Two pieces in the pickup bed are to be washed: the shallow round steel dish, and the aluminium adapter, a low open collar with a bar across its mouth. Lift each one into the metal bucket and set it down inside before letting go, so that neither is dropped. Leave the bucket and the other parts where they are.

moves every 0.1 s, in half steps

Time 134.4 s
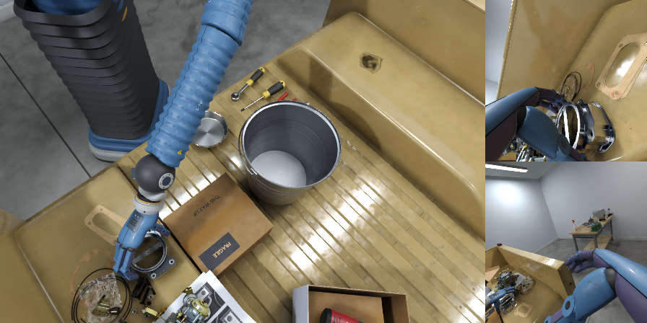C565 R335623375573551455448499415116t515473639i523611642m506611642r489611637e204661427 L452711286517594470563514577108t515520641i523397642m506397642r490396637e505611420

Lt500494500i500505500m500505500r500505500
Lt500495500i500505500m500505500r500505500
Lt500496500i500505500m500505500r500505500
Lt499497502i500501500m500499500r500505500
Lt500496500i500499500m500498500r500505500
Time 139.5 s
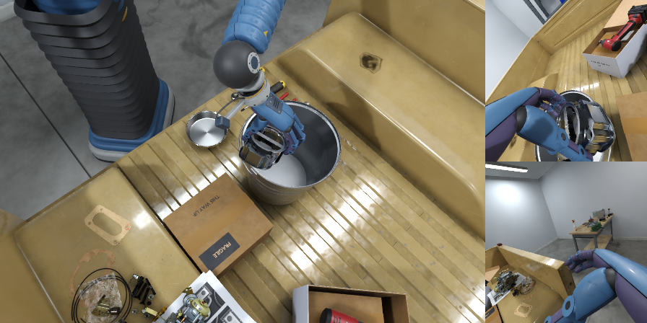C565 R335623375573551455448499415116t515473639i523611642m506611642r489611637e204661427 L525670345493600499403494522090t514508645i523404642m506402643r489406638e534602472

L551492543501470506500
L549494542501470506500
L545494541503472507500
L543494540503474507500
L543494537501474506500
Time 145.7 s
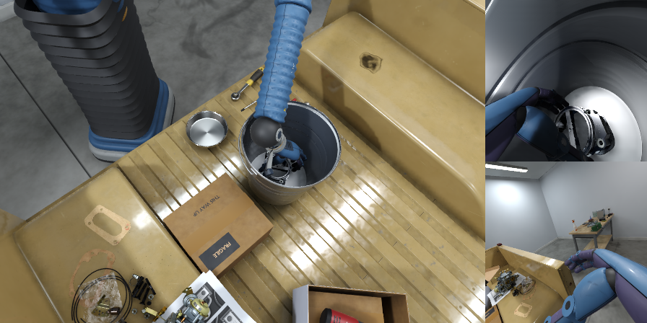C565 R335623375573551455448499415116t515473639i523611642m506611642r489611637e204661428 L543743360485599497402485484104t514516642i523399643m506396642r490397638e539626466

hold
Lm500501500
hold
L498486503
L498472503
L498458503
L499452502
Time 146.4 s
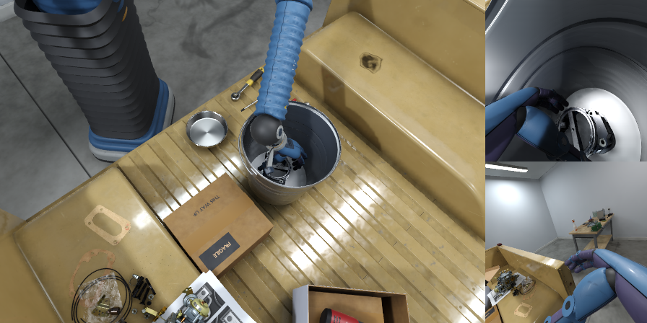C565 R335623375573551455448499415116t515473639i523611642m506611642r489611637e204661428 L543739360485599497402485484107t514519642i523397643m506397642r490396638e540626468

L499450502
L499450502
L498458503
L498476503
hold
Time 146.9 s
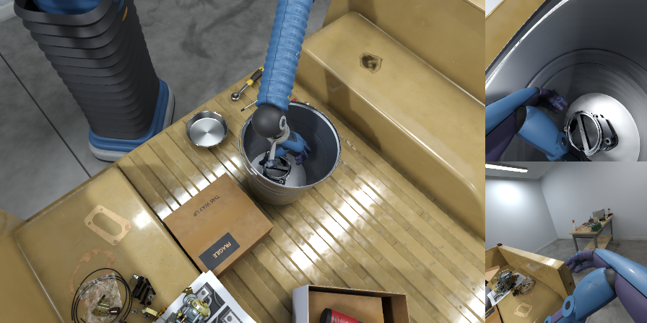C565 R335623375573551455448499415116t515473639i523611642m506611642r489611637e204661428 L543729360485599497402485484107t514519642i523397643m506397642r490396638e541624472

hold
hold
L499460502t501500500m500502500r499501499
L498424503t501497500i500504500m500505500r499504499
L498402503t500493500i500507500m500508500r500507500
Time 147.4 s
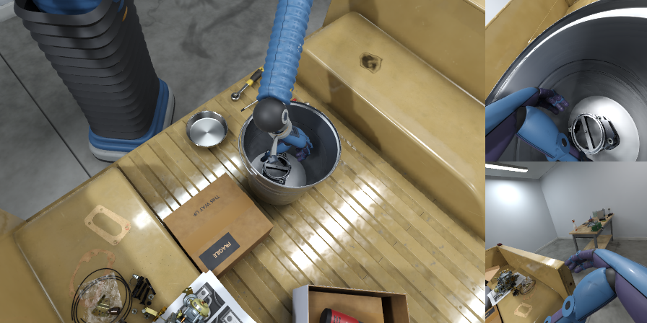C565 R335623375573551455448499415116t515473639i523611642m506611642r489611637e204661427 L543720360485599497402485484102t515517642i523400643m506401642r489399637e542624474

L498402503t500493502i500510499m500510500r500509500
L499398502t500490500i500510500m500511500r500511500
L499396502t500492500i500510500m500511500r500511500
L499394502i500510500m500511500r500511500
L498392503t500496500i500511500m500511500r500510500
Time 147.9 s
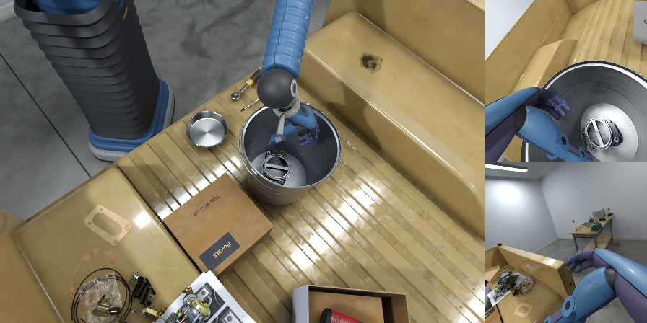C565 R335623375573551455448499415116t515473639i523611642m506611642r489611637e204661428 L543694359485599497402485484076t515509645i523416642m506418642r490416637e542619480

L490390508t500495498i500511500m500511500r500511500
L477392516500502500500t500491499i500511500m500511500r500511500
L449412531499512494500t500493501i500511500m500511500r500511500
L423438545498522489500t500492501i500506500m500505500r500505500e514522538
L406468556495530485500t500491501i500505500m500504500r500505500e519544541
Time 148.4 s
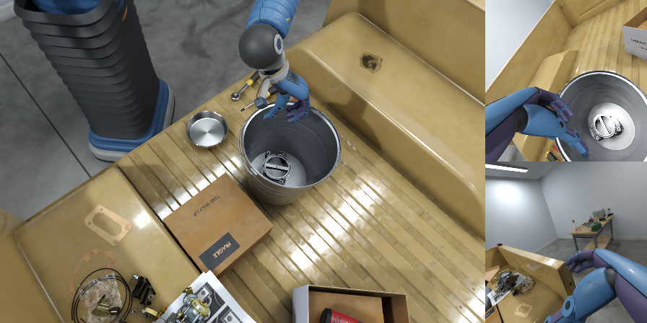C565 R335623375573551455448499415116t515473639i523611642m506611642r489611637e204661428 L532673366490599496401490495049t515496643i523431642m506433642r490430637e543617487

L399486561495532485500t500489501i500504500r500504500e519558536
L396496561495534485500t500488501e518566531
L398498562497532486500t500496501i500504499m500502500
L403502558497530486500t500485501i499509497m500505498e510542518
L409508555497530486500t500499500i500499500m501500500e499478523
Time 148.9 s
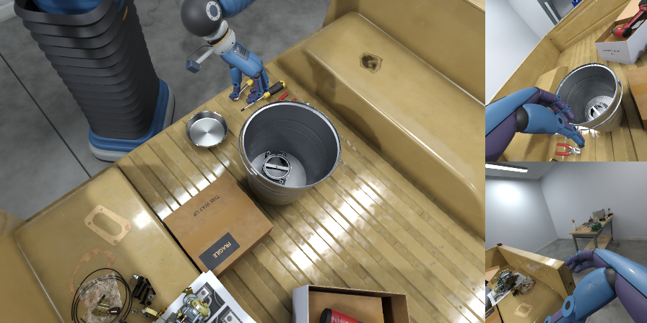C565 R335623375573551455448499415116t515473639i523611642m506611642r489611637e204661427 L507673381503600493403504523026t515480645i522440641m506437641r490434637e548633495

L413522553497530486500t500497500i500499500m501500500e490420530
L415540554497530486500t500504499i501495501m500497501e490432522
L427566546496528488500e496480507
L446586532497524491500i500498501e504512498
L468594520497520493500e502520489
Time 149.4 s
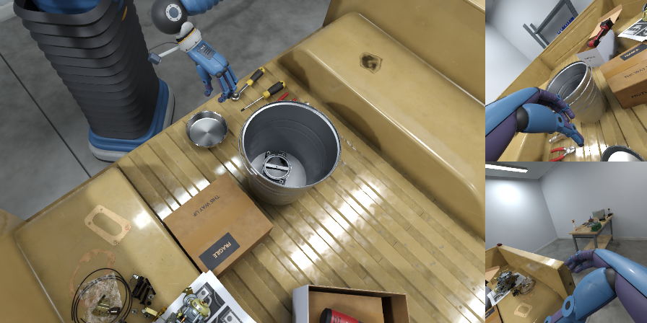C565 R334623375573551455448499415116t515473639i523611642m506611642r489611637e204661427 L490689391512598487413517546032t515482644i523435642m506435642r490434637e546622499

L483596511497518493500e505522489
L492590505497518493500e503526485
L495586504498518492500e504528483
L499582502498516492500
L500576500497514493500
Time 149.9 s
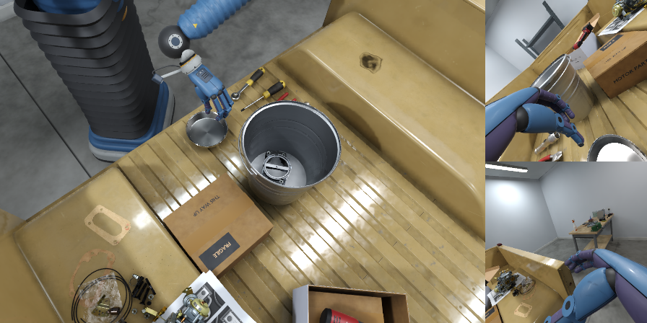C565 R335623375573551455448499415116t515473639i523611642m506611642r489611637e204661427 L489713392517597484422523558032t515482644i523435642m506435642r490434637e547628496

L500572500497514493500
L502566501497514493500
L502560501497512493500
L499554502498510496500
L499548502498510496500
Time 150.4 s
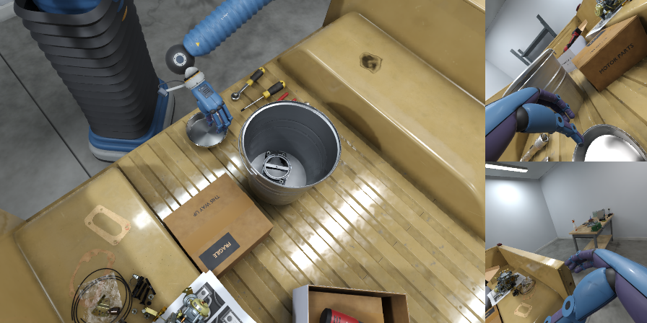C565 R335623375573551455448499415116t515473639i523611642m506611642r489611637e204661427 L489730391520596480430528566032t515482644i523435642m506435642r490434637e548637494

L499544502498510496500
L499530502498506496500
L501512503
L499500502
hold
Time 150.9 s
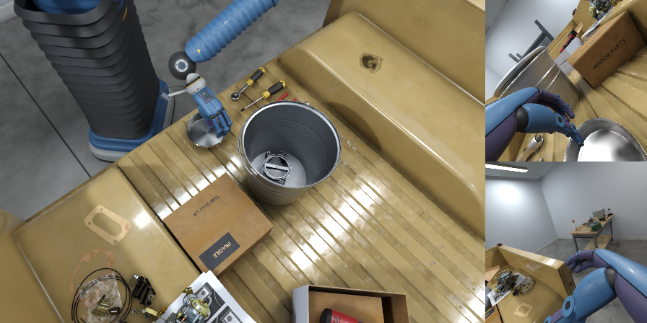C565 R335623375573551455448499415116t515473639i523611642m506611642r489611637e204661427 L490736391521595478433530568032t515482644i523435642m506435642r490434637e548642493

hold
L511508490
L521524478
L521536478
L517538485
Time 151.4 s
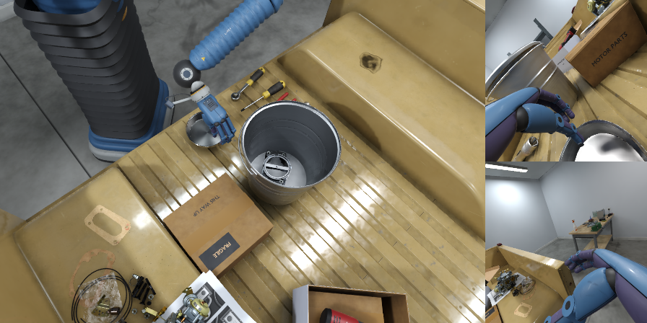C565 R335623375573551455448499415116t515473639i523611642m506611642r489611637e204661427 L493742387521595479433530568032t515482644i523435642m506435642r490434637e549647493

L507536493
L501530498
L499516502
hold
L499498502
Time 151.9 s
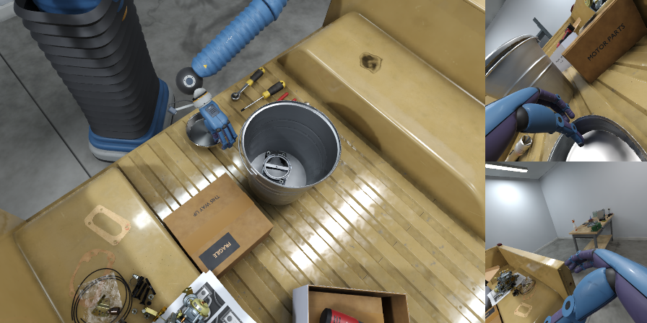C565 R335623375573551455448499415116t515473639i523611642m506611642r489611637e204661427 L494748386521595478433530568032t515482644i523435642m506435642r490434637e549654493

hold
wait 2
Lt500498500i500502500m500502500r500501500
Lt500495500i500505500m500505500r500505500
Lt500495500i500505500
L499498502t500495500i500506500m500505500r500505500
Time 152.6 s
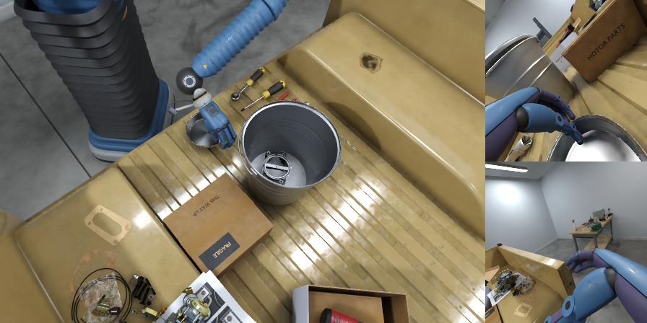C565 R335623375573551455448499415116t515473639i523611642m506611642r489611637e204661427 L494748386521595478433530568024t515478644i523439642m506439642r490438637e549654493

Lt500495500i500506500m500505500r500505500
Lt499500500i500506500m500505500r500505500
Lt500501500i500506500m500505500r500505500
Li500506500m500505500r500505500
Li500506500m500505500r500505500
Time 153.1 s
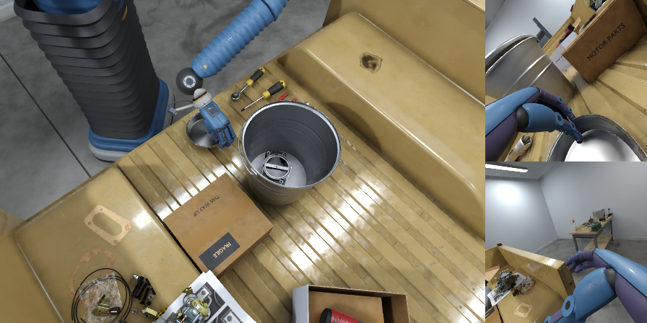C565 R335623375573551455448499415116t515473639i523611642m506611642r489611637e204661427 L494748386521595478433530568014t515477644i523448643m506446642r490446637e549654493

Li500506500m500505500r500505500
Li500505500m500505500r500505500
Lm500505500r500505500
Lt500495500i500502498m500500499r500506500
Lt500492500i499502498m500499499
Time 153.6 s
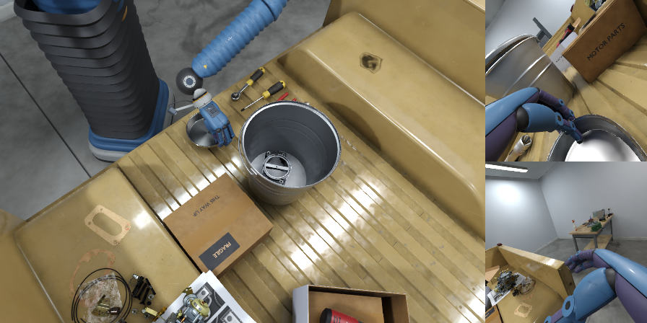C565 R335623375573551455448499415116t515473639i523611642m506611642r489611637e204661427 L494748386521595478433530568007t515477644i523455642m506453642r490454638e549654493

Lt500491500i499503498m500500499r500504500
Lt501492500i499505498r500502499
Lt501492500i499506498r500503498
Lt501490500m500503499r500503498
L498496503t501489500i498507497
L498498503t501488500i498507497m500503499
Lt501486500i498508497m500503499
L499498502t501485500r501503498
